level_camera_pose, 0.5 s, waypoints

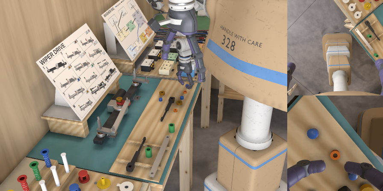R 148 879 1432, 0 100 0, 46 0 -89, 26, tips 0 -22 130, 0 21 130. L 69 389 738, 0 100 0, -54 0 84, 126, tips 0 75 146, 0 -74 147. Base. Camera 915, -4 54 84, 100 7 0
R537720608500600500546500411026t500500500i500500500 L517597435500600500446500584126t500500500i500500500 B500500500

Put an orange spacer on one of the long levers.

R537729608500600500546500411026
